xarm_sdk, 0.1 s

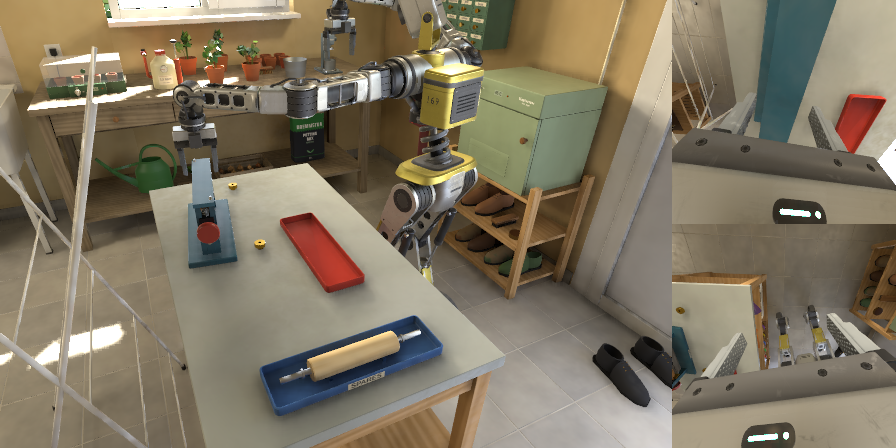R 436 31 412, 0 0 -100, 0 -100 0, 110. L 221 726 210, 0 0 -100, -41 -91 0, 72. Base. Camera -916 1178 720, 66 -55 -51, -64 -77 0
right.set_servo_cartesian([436.2, 31.0, 412.3, -180.0, -0.1, -0.1])
right.set_gripper_position(850)
left.set_servo_cartesian([220.7, 726.3, 210.3, -179.9, -0.1, -24.0])
left.set_gripper_position(556)
base.move(0.0, 0.0, 0.0)

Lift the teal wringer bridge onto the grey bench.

right.set_servo_cartesian([436.2, 31.4, 412.4, -180.0, -0.1, -0.1])
left.set_servo_cartesian([220.6, 727.0, 194.7, -179.9, -0.1, -24.0])
